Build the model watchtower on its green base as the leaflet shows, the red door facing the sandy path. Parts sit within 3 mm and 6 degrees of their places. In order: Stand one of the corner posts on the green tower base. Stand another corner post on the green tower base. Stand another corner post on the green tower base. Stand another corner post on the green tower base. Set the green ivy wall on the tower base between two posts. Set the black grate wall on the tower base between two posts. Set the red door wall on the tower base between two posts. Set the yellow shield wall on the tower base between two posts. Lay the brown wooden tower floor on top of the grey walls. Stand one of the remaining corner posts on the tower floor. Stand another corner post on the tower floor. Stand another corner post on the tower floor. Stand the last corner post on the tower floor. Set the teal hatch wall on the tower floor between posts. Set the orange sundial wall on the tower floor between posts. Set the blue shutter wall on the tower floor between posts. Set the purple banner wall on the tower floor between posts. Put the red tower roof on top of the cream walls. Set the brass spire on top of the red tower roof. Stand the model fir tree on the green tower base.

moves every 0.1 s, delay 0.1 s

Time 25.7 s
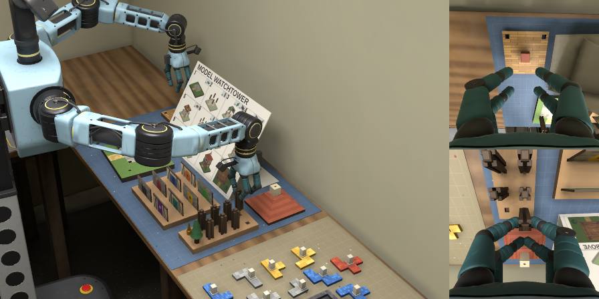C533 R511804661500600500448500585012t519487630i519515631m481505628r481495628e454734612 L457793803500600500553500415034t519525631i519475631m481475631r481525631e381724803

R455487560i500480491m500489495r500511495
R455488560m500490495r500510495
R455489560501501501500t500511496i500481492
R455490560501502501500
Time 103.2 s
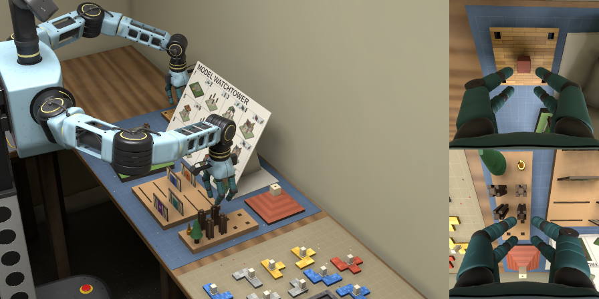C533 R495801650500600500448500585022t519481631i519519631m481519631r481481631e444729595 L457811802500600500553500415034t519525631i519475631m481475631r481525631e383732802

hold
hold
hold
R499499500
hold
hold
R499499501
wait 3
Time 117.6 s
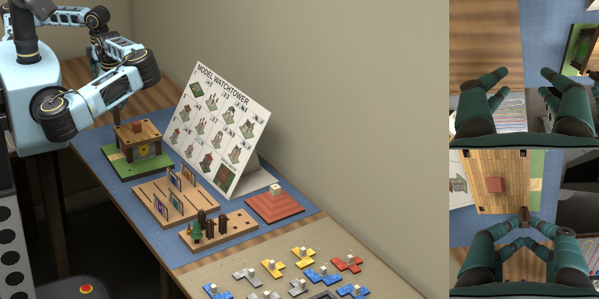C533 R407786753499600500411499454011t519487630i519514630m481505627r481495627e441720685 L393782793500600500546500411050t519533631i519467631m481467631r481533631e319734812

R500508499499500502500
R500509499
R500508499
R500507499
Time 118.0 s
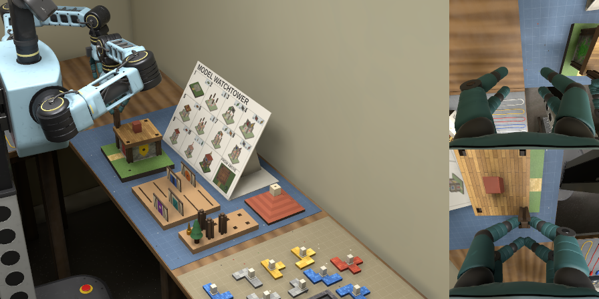C533 R407788753497600499411497454011t519487630i519514630m481505627r481495627e441721685 L393782793500600500546500411050t519533631i519467631m481467631r481533631e319734812

R499505498
R499503498
hold
hold
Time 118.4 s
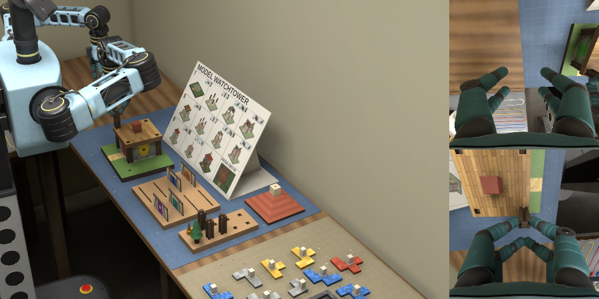C533 R407790753497600499411497454011t519487630i519514630m481505627r481495627e441722686 L393782793500600500546500411050t519533631i519467631m481467631r481533631e319734812

Rt500511495i500479489m500488493r500512493
R500499499t500504499i500492497m500496498r500504498
Rt500499500i500501500m500501500r500499500
Rt500497500i500503500m500503500r500497500
Rt500496500i500504500m500504500r500496500
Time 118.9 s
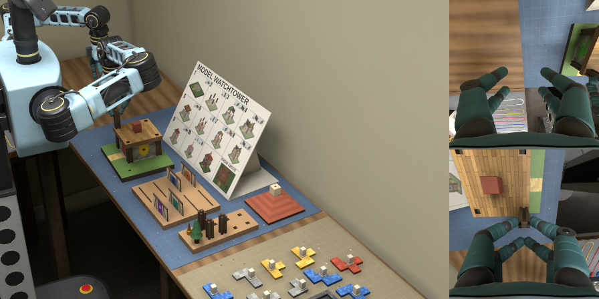C533 R407790753497600499411497454014t519486630i519515630m481507627r481494627e441722686 L393782793500600500546500411050t519533631i519467631m481467631r481533631e319734812

hold
Rm500505501r500495501
Rt500499500m500507502r500493502
R499497498t500498501i500501501m500508503r500492503
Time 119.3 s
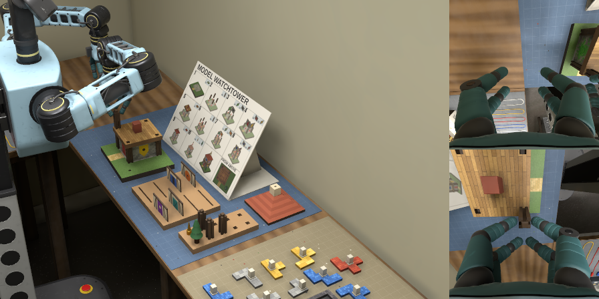C533 R407790753497600499411497454021t519482630i519519630m481511627r481490627e441722686 L393782793500600500546500411050t519533631i519467631m481467631r481533631e319734812

R499488498m500507503r500493503
R500478497r500495502
R505475490i500501500m500503501
R512479480t500501499i500498499m500499500r500500501
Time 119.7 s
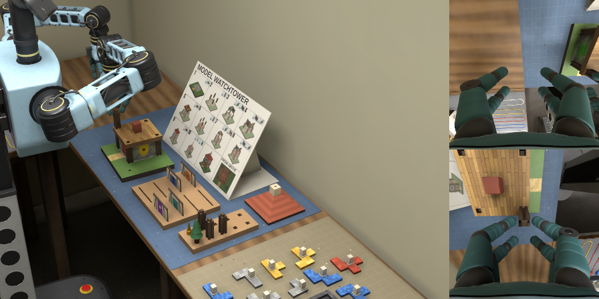C533 R407787753497600499411497454024t519480631i519520631m481519631r481482630e441721685 L393782793500600500546500411050t519533631i519467631m481467631r481533631e319734812

R522487464t500501500i500499500m500500501r500500501
R531493451
R537498441500499499500
R540501436 L500499498
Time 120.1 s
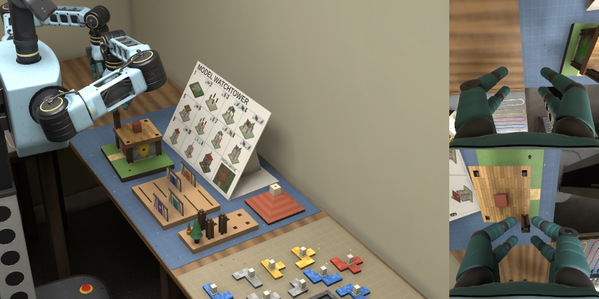C533 R413782746497600499411497454022t519481631i519519631m481519631r481481631e447718677 L393782793500600500546500411050t519533631i519467631m481467631r481533631e319734812

R540504434
R540505433499499500500
R541507433499498500500m500500499
R541508433
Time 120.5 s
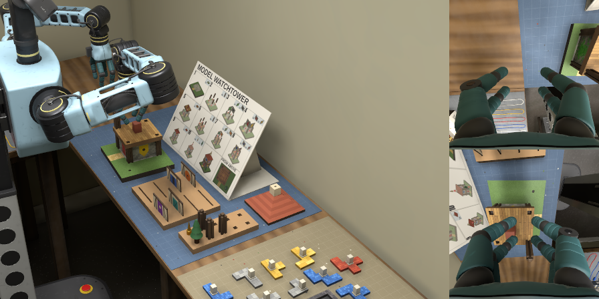C533 R425783727498600500411498454022t519481631i519519631m481519632r481481632e456717657 L393781793500600500546500411050t519533631i519467631m481467631r481533631e319734812

R541509433499498499500e503505427
R541509433e497507426
R540509433499498499500e491508426
R540510434e486512428
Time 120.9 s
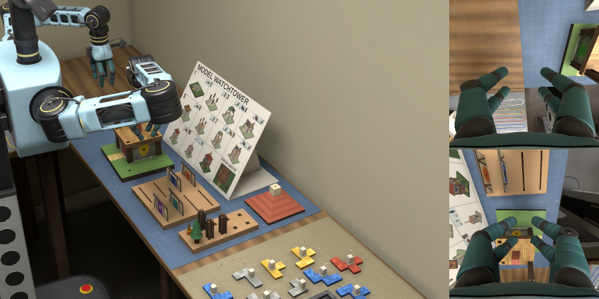C533 R438785708498600500412499452022t519481631i519519631m481519631r481481632e458719634 L393781793500600500546500411050t519533631i519467631m481467631r481533631e319734812

R541511434499498499500e480512430
R541511434
R541512434499498499500
R541512434
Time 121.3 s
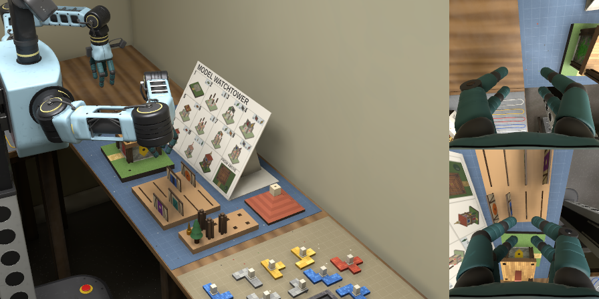C533 R451788688499600500413499450022t519481631i519519631m481519631r481481632e453723612 L393782793500600500546500411050t519533631i519467631m481467631r481533631e319734812

R540514434500499499500
R540515433500499499500
R540516433
R540517435499499499500
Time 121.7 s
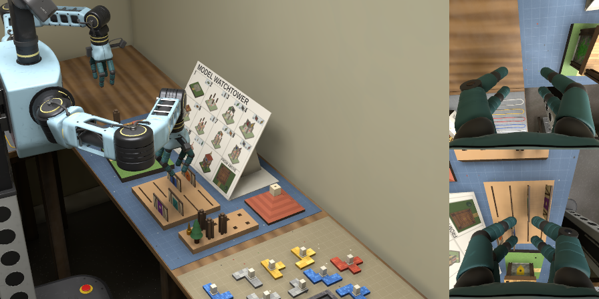C533 R464792669499600501414500449022t519481631i519519631m481519631r481481632e444728596 L393781792500600500546500411050t519533631i519467631m481467631r481533631e319734812

R537518440
R532518447
R523518461
R515517474
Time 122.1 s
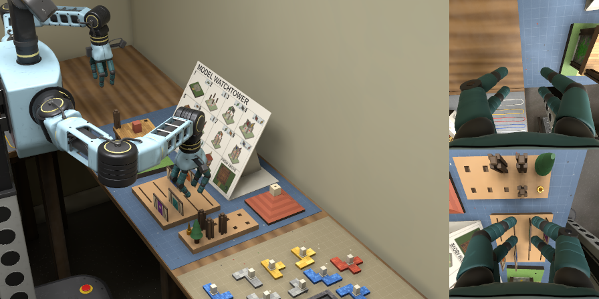C533 R476797652500600501414500448022t519481631i519519631m481519631r481481632e435732587 L393781792500600500546500411050t519533631i519467631m481467631r481533631e319734812

R508513486
R503508493
R501504497
hold
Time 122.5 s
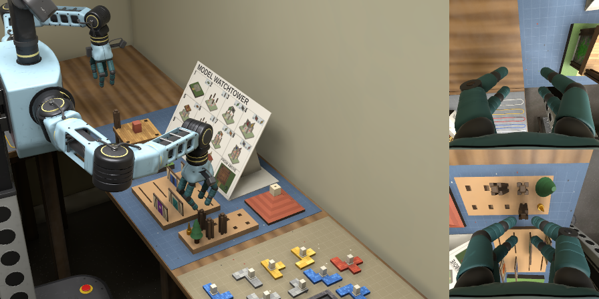C533 R480802645500600500414500448022t519481631i519519631m481519631r481481632e434733585 L393781792500600500546500411050t519533631i519467631m481467631r481533631e319734812

hold
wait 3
R499500501
R498500501
hold
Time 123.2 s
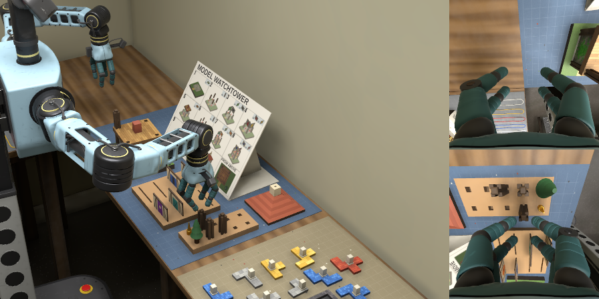C533 R480802645500600500414500448022t519481631i519519631m481519631r481481632e434733585 L393781792500600500546500411050t519533631i519467631m481467631r481533631e319734812

hold
R499499500
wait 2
R499508500
R499516500
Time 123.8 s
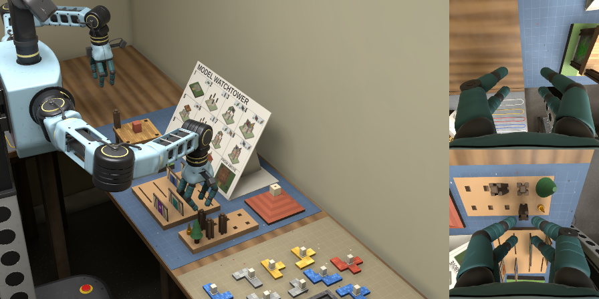C533 R480802645500600500414500448022t519481631i519519631m481519631r481481632e434733586 L393781792500600500546500411050t519533631i519467631m481467631r481533631e319734812

R499523500e505501503
R499524500t500505500i500495500m500496500r500506499e506501503
R500519500e505500503
R500513499t500505500i500494500m500496500e503500502
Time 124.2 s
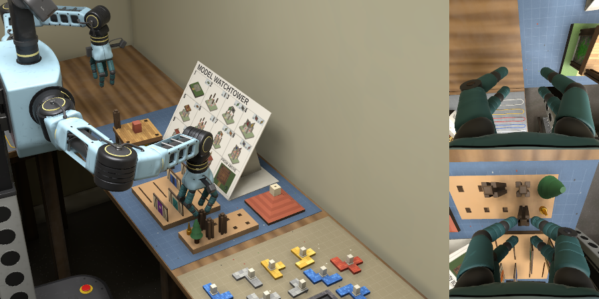C533 R480809646500600500414500448018t519483631i519517631m481518631r481483631e435734586 L393781792500600500546500411050t519533631i519467631m481467631r481533631e319734812

R499506499t500501500i500499500r500501500e502500500
Rt500509496i500486494m500488495r500513495e501500500
Rt500517491i500474486m500477488r500524487
Rt500519491i500471484m500476487r500525486
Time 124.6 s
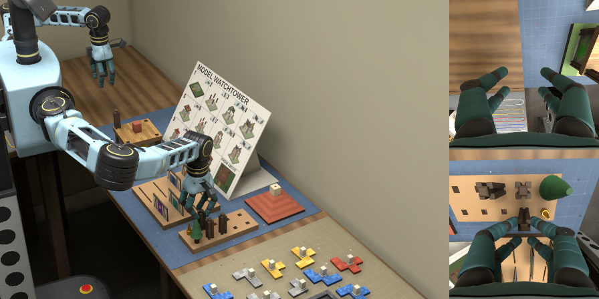C533 R480811646500600500414500448012t519486631i519515631m481510629r481492629e436734587 L393781792500600500546500411050t519533631i519467631m481467631r481533631e319734812

Rt500516493i500473486m500484492r500516491
Rt500515493i500474486m500485492r500514492
R499498500i500475487m500486493
R499492501t500514494
R497483504
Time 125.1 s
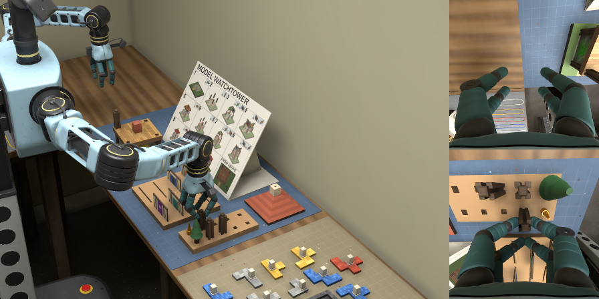C533 R480811646500600500414500448011t519487630i519514631m481506627r481495627e435734587 L393781792500600500546500411050t519533631i519467631m481467631r481533631e319734812

R493476516
R487471530m500487493r500513493
R481471545
R477473556e526487525
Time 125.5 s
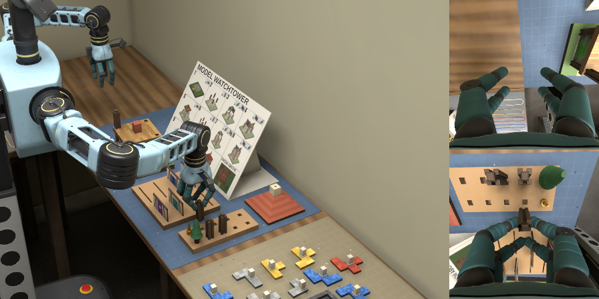C533 R478804651500600500414500449011t519487630i519514631m481506627r481495627e436733587 L393781792500600500546500411050t519533631i519467631m481467631r481533631e319734812

R474477562500501500500e531486533
R472479565e533485539
R471482566i500476488e533484545
R471483567501501501500t500513494e532485550
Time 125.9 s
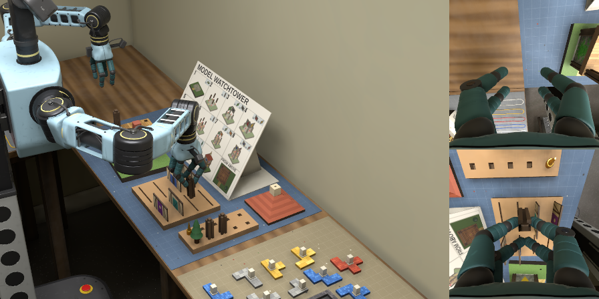C533 R470797669501600499414500449011t519487630i519514631m481506627r481495627e444729596 L393781792500600500546500411050t519533631i519467631m481467631r481533631e319734812

R471484567501502501500e530486556
R471485568e527487559
R471486568501502500500e523488562
R471487568501502500500e519490565
